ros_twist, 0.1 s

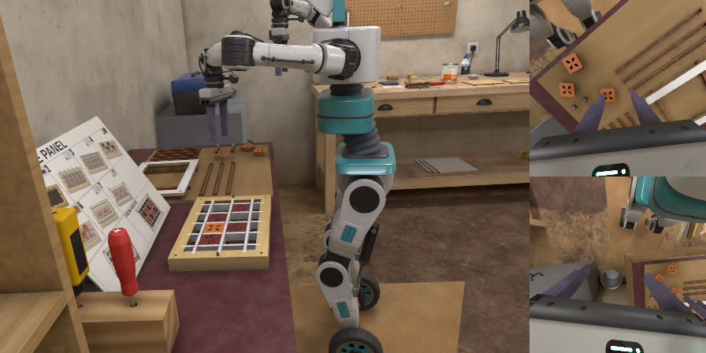R 310 -208 281, 0 0 -100, 0 100 0, 128. L 462 177 109, 0 1 -100, 23 97 0, 60. Base. Camera -19 1447 450, 23 -91 -35, -97 -23 -5

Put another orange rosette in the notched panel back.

right_twist: {linear: {x: 0.000, y: 0.000, z: 0.000}, angular: {x: 0.00, y: 0.00, z: 0.00}}
right_gripper: {position: 0.128}
left_twist: {linear: {x: 0.033, y: -0.102, z: -0.120}, angular: {x: 0.04, y: 0.05, z: -0.06}}
left_gripper: {position: 0.060}
cmd_vel: {linear: {x: 0.000, y: 0.000}, angular: {z: 0.00}}
